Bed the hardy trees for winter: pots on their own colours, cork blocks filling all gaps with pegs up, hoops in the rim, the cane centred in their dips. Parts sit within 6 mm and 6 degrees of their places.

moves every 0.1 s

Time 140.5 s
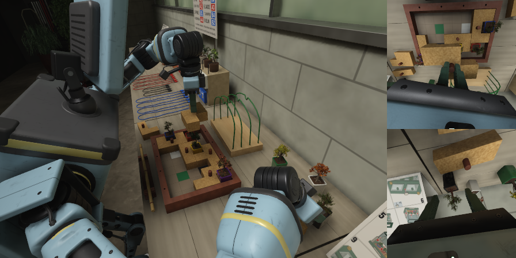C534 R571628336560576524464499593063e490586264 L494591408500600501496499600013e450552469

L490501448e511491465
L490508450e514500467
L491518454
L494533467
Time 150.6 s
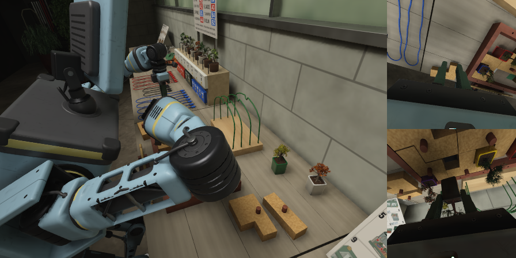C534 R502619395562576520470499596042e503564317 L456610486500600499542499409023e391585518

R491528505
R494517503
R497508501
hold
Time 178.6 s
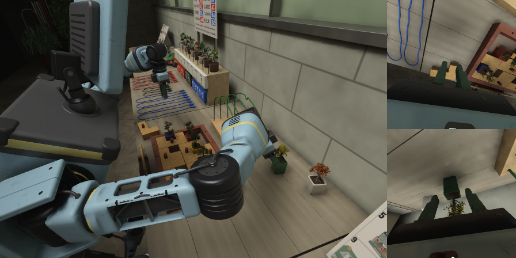C534 R568637393553585506490499600064e507582320 L456610486500600499542499409023e391585518

R508515502
R508512501
R506510501
R503505500
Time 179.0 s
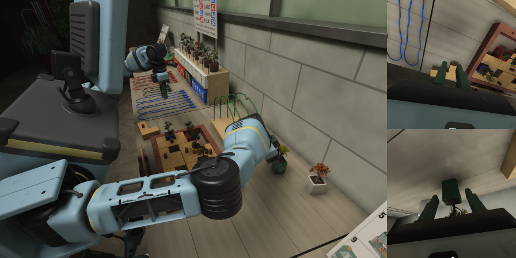C534 R571642394553585506490499599064e507585322 L456610486500600499542499409023e391585518

R501501500
hold
R500500500500500500460
R500500500500500500460
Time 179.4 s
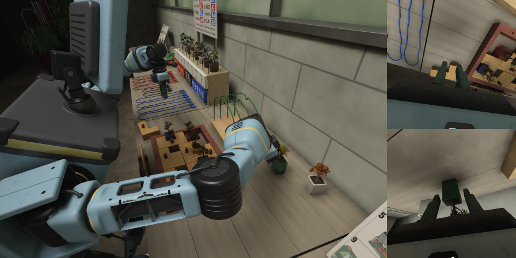C534 R571642394553585506490499599049e507586322 L456610486500600499542499409023e391585518

R500500500500500500460
R500500500500500500460
R500500500500500500490
R500500500500500500490
R500500500500500500490
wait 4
R500494500
R499487500
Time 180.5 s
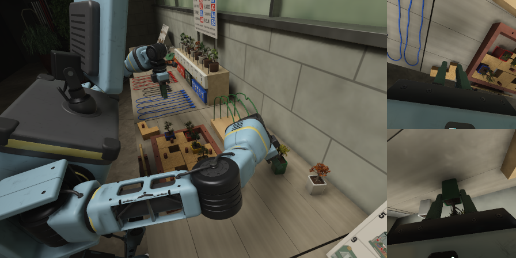C534 R571642394553585506490499599041e507585322 L456610486500600499542499409023e391585518

R495477500500502500500
R488470499500505500500
R481463499500509500500
R476458499500511500500
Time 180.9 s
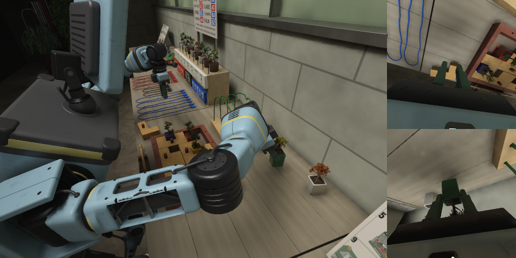C534 R566630393553585502497499600041e507579322 L456610486500600499542499409023e391585518

R473455499500512500500
R473455499500513500500
R472454500499513500500
R471455500499513500500
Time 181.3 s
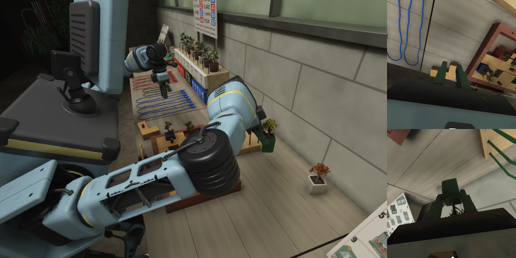C534 R554610393552585493516499599041e504567324 L456610486500600499542499409023e391585518

R466459499500515500500
R460465499500517500500e488475512
R455475499499520500500e487477515
R450485499499522500500e484474516
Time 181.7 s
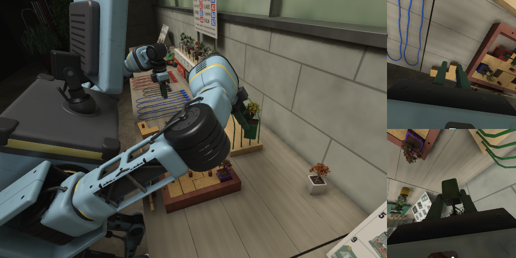C534 R537595393549585480540499592041e499557329 L456610486500600499542499409023e391585518

R447493499500523500500e483476516
R445497498500524499500e481476517
R445500498499524500500e483482518
R445500499500524500500e486488518
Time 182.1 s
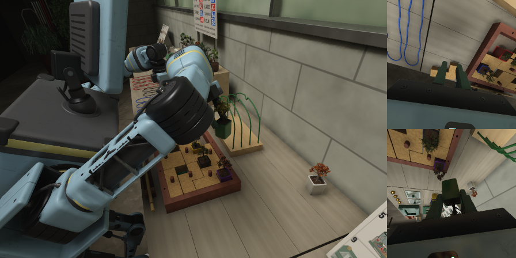C534 R514593393540585464568498573041e492547336 L456610486500600499542499409023e391585518

R445506499500524500500e489494518
R447513500500523500500e492498518
R454525500500520501500e496504517
R463537500500516501500
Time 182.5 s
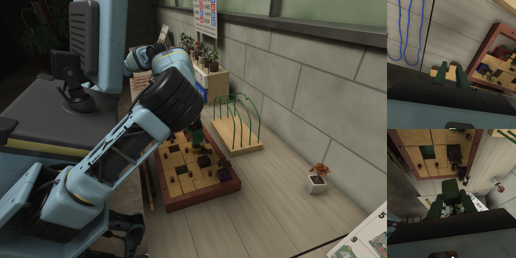C534 R492599393526585454588498547041e488546343 L456610486500600499542499409023e391585518

R472546500499512501500
R480548500500508500500
R484546500500506500500
R486541499500506500500e504517512
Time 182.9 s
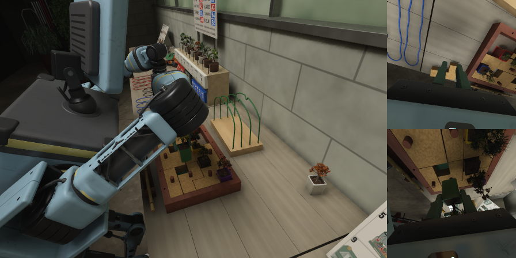C534 R483617393520585451594498535041e491554349 L456610486500600499542499409023e391585518

R490530500500505500500e502512509
R494518500e501507505
R497508500
hold
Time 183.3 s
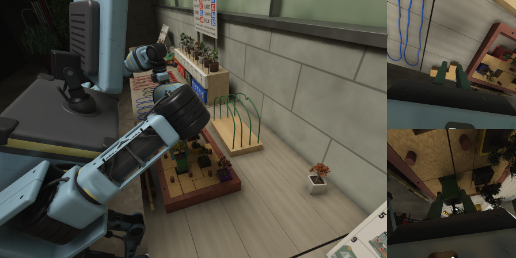C534 R480629393517585449595499530041e491558352 L456610486500600499542499409023e391585518

hold
R500500500
R499502500
R498504500500500501500
R498504500501499501500
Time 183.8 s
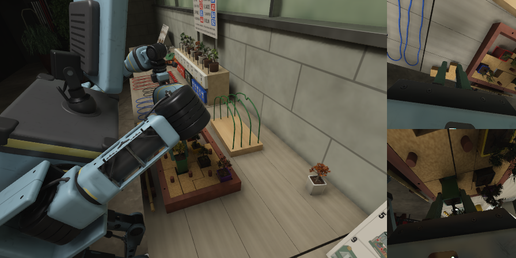C534 R479630394517585450595499530041e492559352 L456610486500600499542499409023e391585518

R499505499
R499505499
R500505500
R500505501
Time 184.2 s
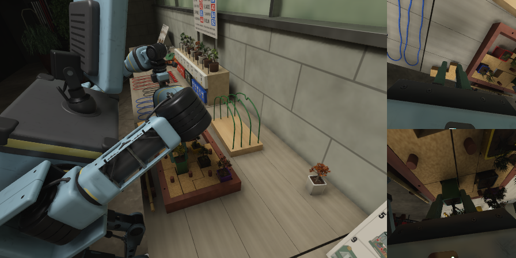C534 R479632393517585451595499531041e492560352 L456610486500600499542499409023e391585518

R500506500
R500506500
R500505500
R500505500
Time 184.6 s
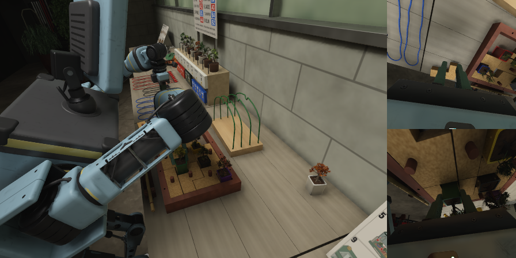C534 R479635393517585451595499531041e492561352 L456610486500600499542499409023e391585518

R500505500
R500505500
R500505500
R499505500
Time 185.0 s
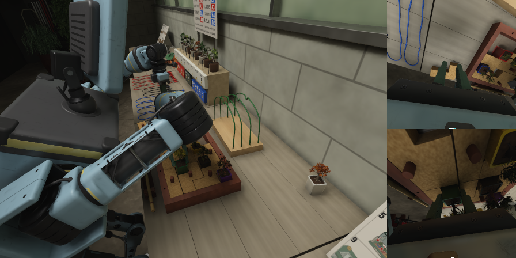C534 R479637393517585451595499531041e493562353 L456610486500600499542499409023e391585518

R499505500
R500505500
R500505500
R500503500
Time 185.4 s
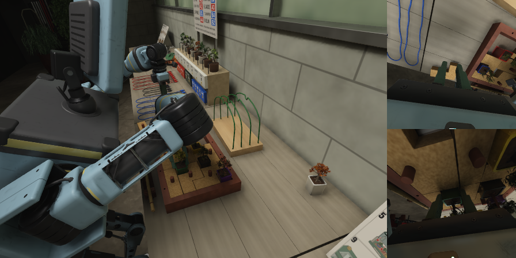C534 R479639393517585451595499531041e493564353 L456610486500600499542499409023e391585518

R500501500
R500500500500500500510
R500500500
hold
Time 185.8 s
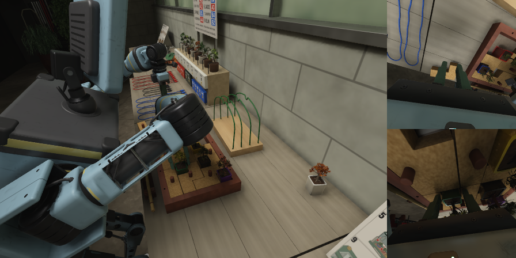C534 R479640393517585451595499531051e493564353 L456610486500600499542499409023e391585518

hold
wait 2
R499495503
R498488507
R496481513
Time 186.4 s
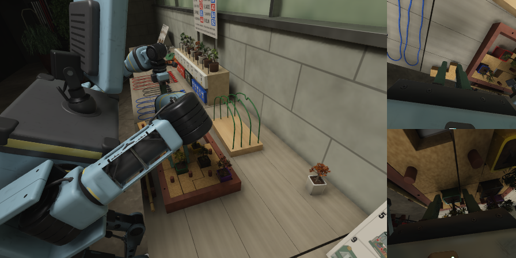C534 R478637395517585451595499531051e492563354 L456610486500600499542499409023e391585518

R494474517
R495463516
R498454511499499500512e487478502
R510452503499496500500e491476493
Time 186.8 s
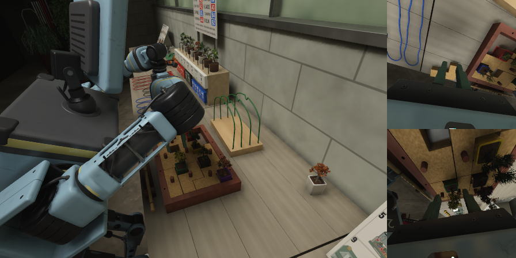C534 R477622401517585450595499531051e488556357 L456610486500600499542499409023e391585518

R522457495499493499500
R537470488499489499500
R547484485498484499500e504485475
R552495484498482499500e505488475
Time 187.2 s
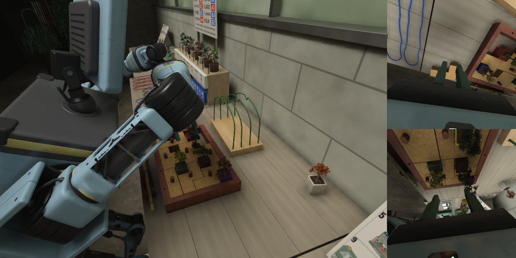C534 R491608397526584453588499547063e488549348 L456610486500600499542499409023e391585518

R553498484498482499500e509495474
R553499484498483499500
R554500484498482499500
R554501485499482498500
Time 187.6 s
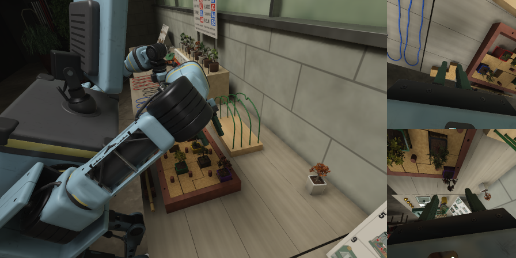C534 R514608389539582459573500568063e493549336 L456610486500600499542499409023e391585518

R553500485499482498500
R552500485499482498500
R552502485499482498500
R552505486499482498500
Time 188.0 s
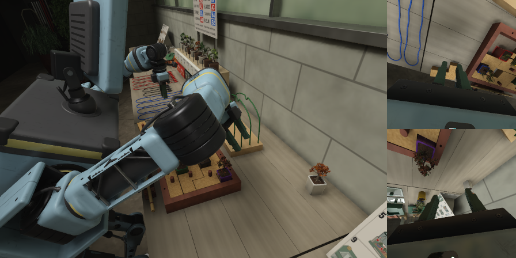C534 R537608382551581469552499585063e497552324 L456610486500600499542499409023e391585518

R552510486499482498500
R550516486500483498500
R547521487500484498500
R545526488500484498500
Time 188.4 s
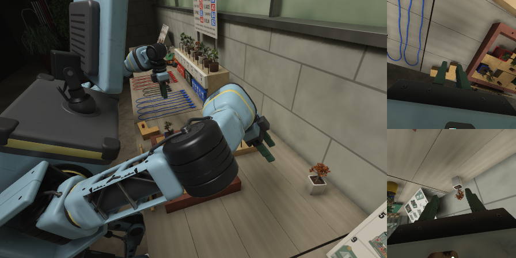C534 R559614375559579482529500596063e501559314 L456610486500600499542499409023e391585518

R543529489500484498500
R540528490500486498500
R535525491501488498500
R525519494501491499500
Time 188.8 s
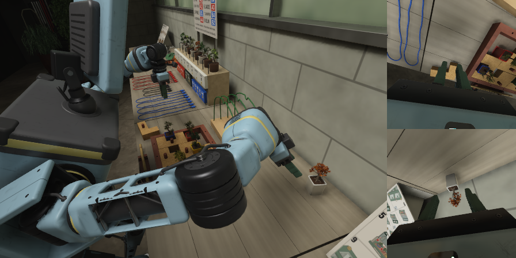C534 R576625370564577495509500600063e504569307 L456610486500600499542499409023e391585518

R515512497501494500500
R507505499
hold
hold
hold
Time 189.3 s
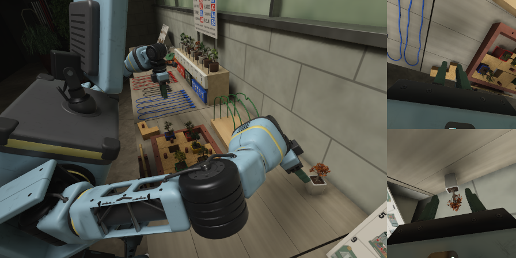C534 R580629369564577499503499600063e505571306 L456610486500600499542499409023e391585518

hold
R504504500500499500500
R508507500
R513512500500498500500
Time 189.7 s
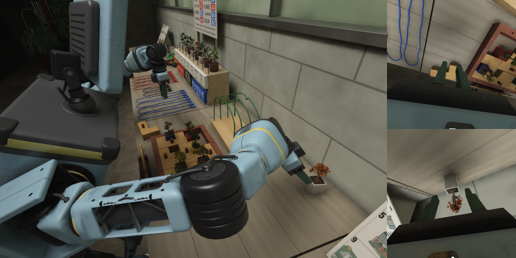C534 R583631369564577499502499600063e505573307 L456610486500600499542499409023e391585518

R516514500500497499500
R515515499
R513514500
R511514501
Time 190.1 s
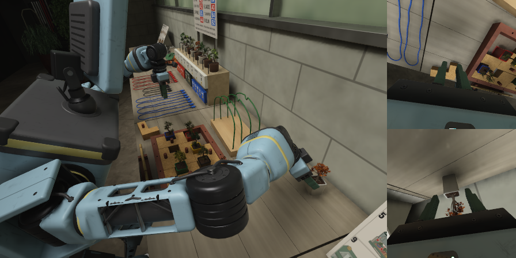C534 R589637369564576501500499600063e506578309 L456610486500600499542499409023e391585518

R510513501
R509511500
R508508500
R504505500
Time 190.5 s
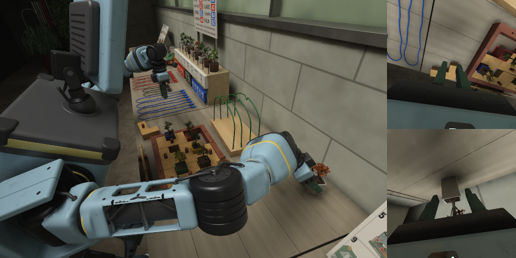C534 R593642368564576501500499600063e507582312 L456610486500600499542499409023e391585518

hold
R500500500
hold
R500500500500500500460
R500500500500500500460
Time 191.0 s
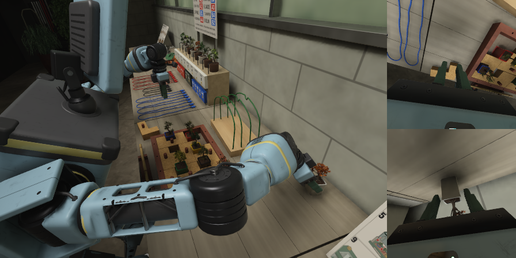C534 R593642369565576501500499600051e507582313 L456610486500600499542499409023e391585518

R500500500500500500460
R500500500500500500460
R500500500500500500490
R500500500500500500490
R500500500500500500490
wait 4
R500495500
R500488500
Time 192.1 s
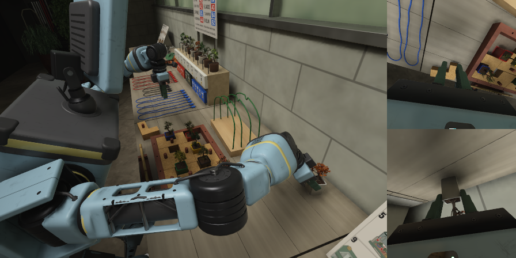C534 R593641369564576501500499600041e507582313 L456610486500600499542499409023e391585518

R500478500
R500472500
R500475500
R500483500
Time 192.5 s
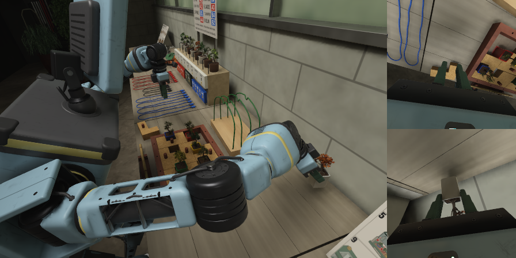C534 R593631368565576501500499600041e507577312 L456610486500600499542499409023e391585518

R500492500
hold
hold
B499500500
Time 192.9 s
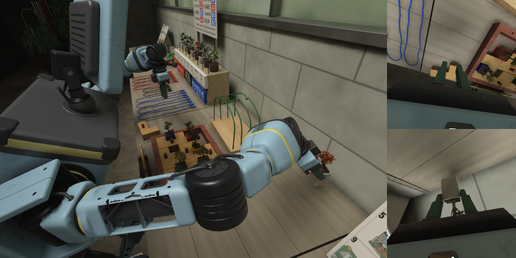C534 R593629368564576501500499600041e506576312 L456610486500600499542499409023e391585518

B490500500
B475501500
B461502500
B455502500
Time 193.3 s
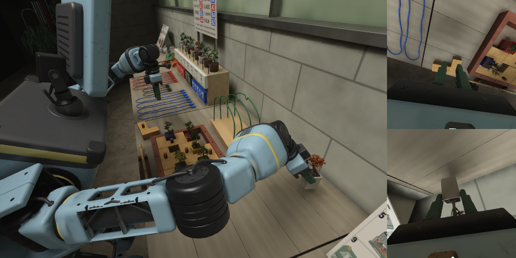C534 R582629365564577501500499600041e497576309 L445610483500600499542499409023e383585515

B459502500
B473501500
hold
hold
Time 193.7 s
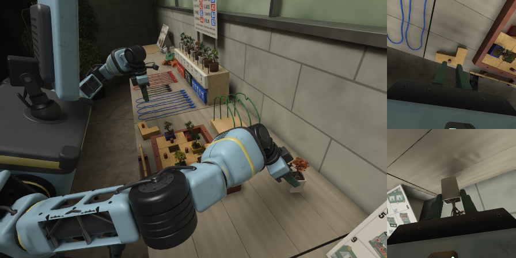C534 R571628362565576501500499600041e485576305 L434610480501600499542499409023e370585512

hold
R500500501
hold
hold
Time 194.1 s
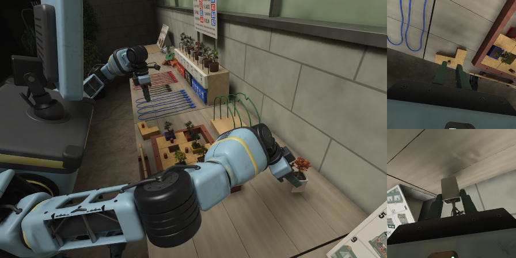C534 R572629363565576501500499600041e486576306 L435610480500600499542499409023e371585512

hold
hold
hold
R495495502
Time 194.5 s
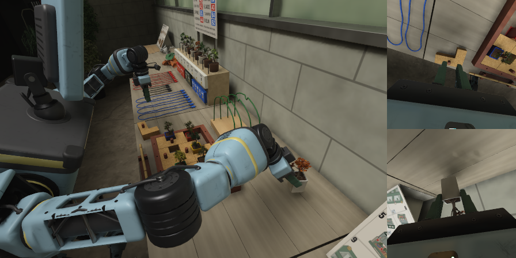C534 R572629363564576501500499600041e486576306 L435610480500600499542499409023e371585512

R491489505500499500500
R483480509
R476472513500498500500
R471465516500497500500
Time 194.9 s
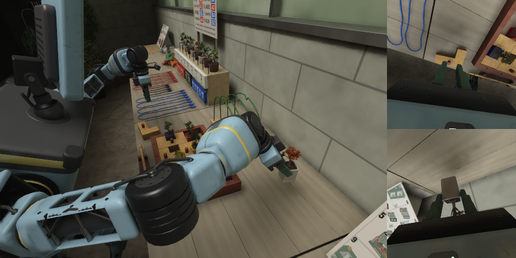C534 R564619368565576503497499600041e485571304 L435610480500600499542499409023e371585512

R468463517500498500500
R467462517500498500500
R467462518500497500500
R465464519500497500500
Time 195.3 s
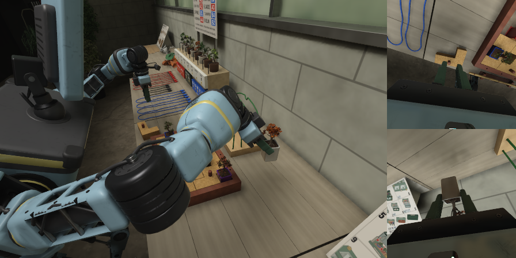C534 R550603376565576505493499600041e481561303 L435610480500600499542499409023e371585512

R463468521500497501500
R460475522500497500500e491480508
R457482524500497500500e490480510
R455490525499496500500
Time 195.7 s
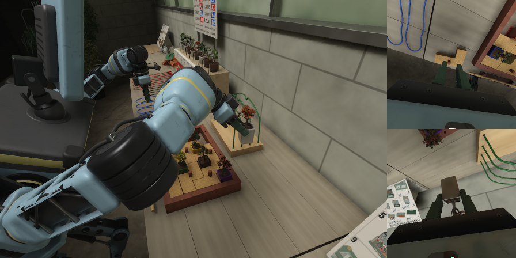C534 R534594384564576508489499599041e477553306 L435610480500600499542499409023e371585512

R453495525500496500500
R453499525500496500500
R453500525500496500500e499499518
R453500526500496500500e499501521
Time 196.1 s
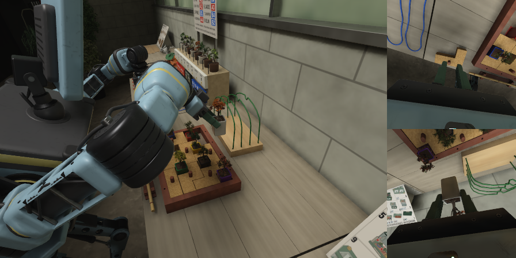C534 R511593397564576512482499598041e476549313 L435610480500600499542499409023e371585512

R454500526500496500500
R453499526500496500500
R452500525500496500500e494498527
R454507524500497500500e497506529
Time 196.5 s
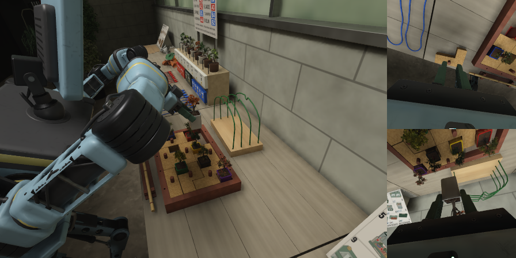C534 R491593409563576516477499597041e473548324 L435610480500600499542499409023e371585512

R457515524500497500500
R463526521500497500500
R468535517500497500500
R475543513500497501500
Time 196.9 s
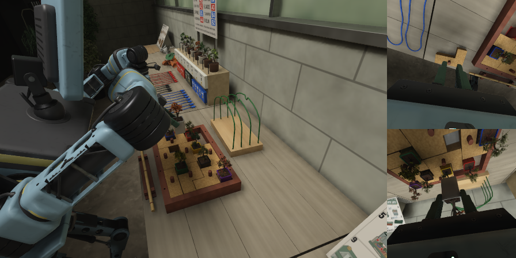C534 R477604417562576518473500596041e472552337 L435610481500600499542499409023e371585512

R480547510
R484546508500499500500
R485540507
R489529506501499500500
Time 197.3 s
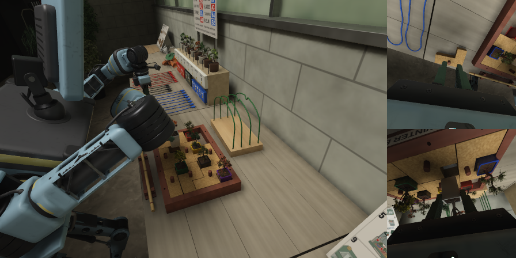C534 R470623421562576519471500596041e472560347 L435610481500600499542499409023e371585512

R493517504
R497508501500499500500
hold
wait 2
R499500500
